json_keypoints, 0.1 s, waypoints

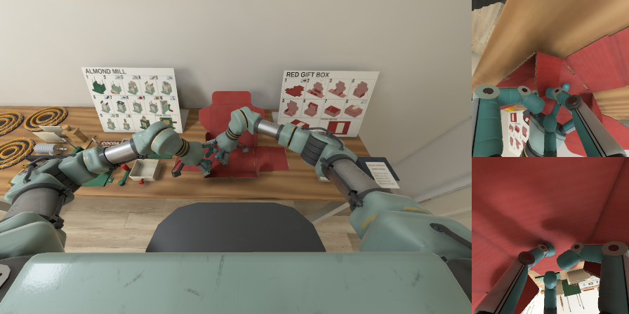R 519 88 15, -8 47 -88, -73 57 37, 10, tips 0 1 146, 17 9 109, -16 9 109. L 449 111 75, 23 -43 -87, 22 90 -38, 9, tips 0 0 147, 16 -9 109, -16 -10 108. Base. Head 0 55. Camera 96 2 618, 57 0 -82, 0 -100 0
{"right": {"points": [528.2, 31.1, 120.6, 529.6, 79.3, 9.7, 507.8, 96.2, 20.8], "thumb": [0.0, 0.7, 145.6], "index": [16.8, 9.5, 108.7], "middle": [-16.3, 9.2, 108.7]}, "left": {"points": [420.6, 161.8, 180.1, 451.7, 123.8, 69.6, 445.3, 97.6, 80.7], "thumb": [0.0, -0.4, 146.7], "index": [16.0, -9.1, 108.8], "middle": [-16.2, -9.6, 108.2]}, "base": [0.0, 0.0, 0.000], "head": [-0.002, 0.961]}

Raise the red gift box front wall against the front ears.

{"right": {"points": [524.0, 30.5, 112.7, 527.9, 65.2, -4.3, 509.3, 101.4, 14.4], "thumb": [0.0, -23.2, 154.7], "index": [16.8, 9.6, 108.9], "middle": [-16.3, 9.4, 109.2]}, "left": {"points": [459.7, 235.4, 210.7, 483.1, 186.2, 102.8, 474.7, 161.8, 116.0], "thumb": [0.0, -0.1, 146.5], "index": [16.0, -9.2, 108.7], "middle": [-15.6, -8.9, 109.2]}, "base": [0.4, 0.6, 0.000], "head": [0.001, 0.960]}
